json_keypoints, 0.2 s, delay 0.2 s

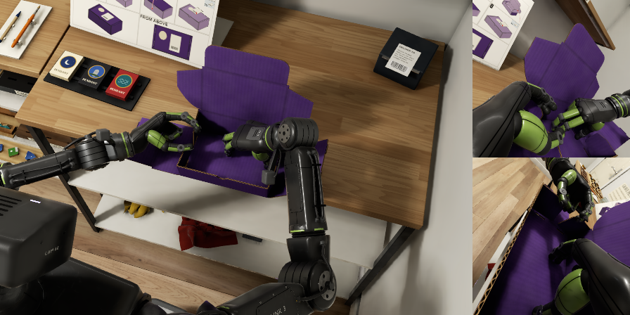R 530 -143 17, 12 1 -99, 7 100 2, 80, tips 14 -2 124, 23 94 126, 7 93 125, -10 41 65, -21 39 59. L 496 -15 76, 10 -98 -18, -99 -7 -15, 32, tips 18 -27 123, 23 -74 125, 7 -74 124, -10 -43 56, -22 -41 51. Base. Camera -35 -328 1068, 46 17 -87, 37 -93 1
{"right": {"points": [515.3, -144.5, 136.0, 526.1, -193.3, 15.9, 533.3, -93.2, 17.9], "thumb": [13.9, -1.8, 123.9], "index": [23.2, 93.7, 125.7], "middle": [6.7, 93.3, 125.4], "ring": [-9.7, 40.7, 65.0], "little": [-21.0, 39.1, 58.7]}, "left": {"points": [484.2, 102.5, 97.5, 470.6, -16.8, 72.0, 521.9, -13.0, 79.8], "thumb": [18.4, -26.9, 123.2], "index": [23.0, -73.6, 125.0], "middle": [7.5, -74.3, 124.2], "ring": [-9.7, -43.3, 55.7], "little": [-22.0, -41.5, 50.6]}, "base": [0.0, 0.0, 0.000]}

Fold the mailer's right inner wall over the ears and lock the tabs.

{"right": {"points": [515.9, -143.8, 161.9, 525.5, -192.4, 42.6, 532.3, -97.0, 42.6], "thumb": [14.8, 2.3, 124.9], "index": [24.1, 91.8, 125.7], "middle": [6.7, 90.3, 125.4], "ring": [-9.8, 40.7, 65.1], "little": [-20.7, 39.1, 58.8]}, "left": {"points": [486.5, 101.3, 88.9, 467.0, -18.4, 62.4, 529.9, -13.6, 71.2], "thumb": [15.0, -17.6, 124.6], "index": [23.0, -76.6, 125.0], "middle": [6.5, -76.3, 125.2], "ring": [-10.1, -41.4, 60.9], "little": [-20.9, -40.5, 54.7]}, "base": [0.1, -0.1, 0.000]}
